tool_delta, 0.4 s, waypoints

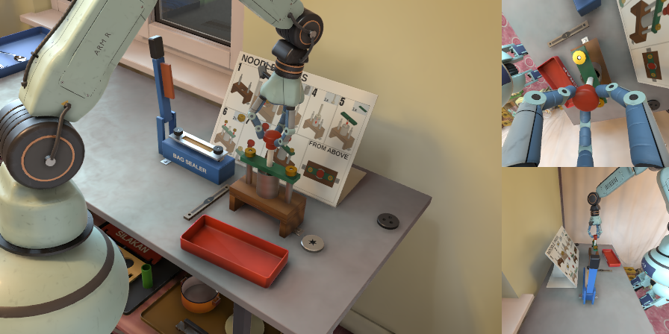R 76 612 990, -15 99 -7, 99 15 -1, 34, tips 0 -24 145, 22 13 145, -22 13 145. Base. Camera 1586, 3 58 82, 100 -5 0

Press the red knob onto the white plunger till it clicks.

R501504524500500500486t500527486i469482481m531483481 B500500500
